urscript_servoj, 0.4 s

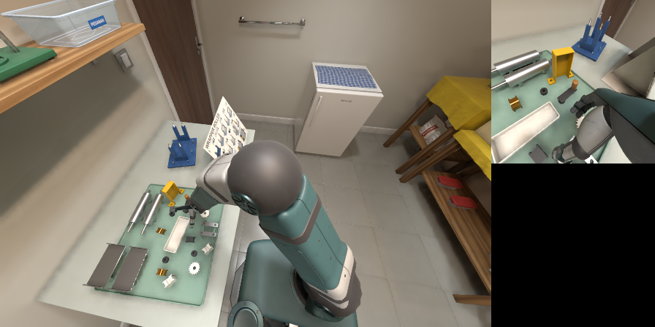R joints -69 30 123 4 56, 198 463 100, -47 18 -87, 85 37 -38, 68, tips 15 5 125, 21 88 125, 4 89 125. Torso joints 660. Base. Camera 12 189 803, 59 13 -80, 21 -98 0
servoj([-1.2054, 0.5266, 2.1459, 0.0710, 0.9750])
rq_move(73)
set_thumb([0.015, 0.005, 0.125])
set_index([0.021, 0.088, 0.125])
set_middle([0.004, 0.089, 0.125])
set_torso([0.660])
set_base([0.000, 0.000, 0.0000])

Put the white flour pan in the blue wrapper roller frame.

servoj([-1.2495, 0.5695, 2.1192, -0.0059, 0.7054])
rq_move(72)
set_index([0.021, 0.089, 0.125])
set_middle([0.004, 0.088, 0.125])
set_base([0.000, 0.000, -0.0003])
